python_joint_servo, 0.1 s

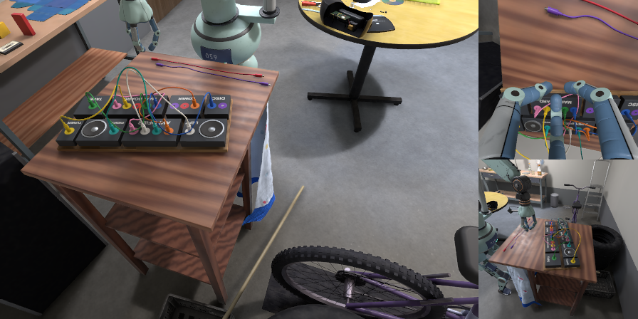R joints 10 7 108 -1 53 -81, 421 -85 1021, 4 -6 -100, 30 95 -4, 15, tips 0 -19 147, 16 10 146, -8 1 141. Torso joints 244. Base. Camera 1146 457 1478, -60 -21 -77, -27 96 -5
arm.servo_j([0.172, 0.127, 1.884, -0.026, 0.921, -1.416])
arm.gripper.move(0.015)
arm.move_thumb(0.000, -0.019, 0.147)
arm.move_index(0.016, 0.010, 0.146)
arm.move_middle(-0.008, 0.001, 0.141)
torso.move(0.244)
base.move(0.000, 0.000, 0.000)

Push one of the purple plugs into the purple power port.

arm.servo_j([0.163, 0.087, 2.036, -0.153, 0.834, -1.421])
arm.gripper.move(0.021)
arm.move_index(0.016, 0.009, 0.147)
arm.move_middle(-0.015, 0.009, 0.147)
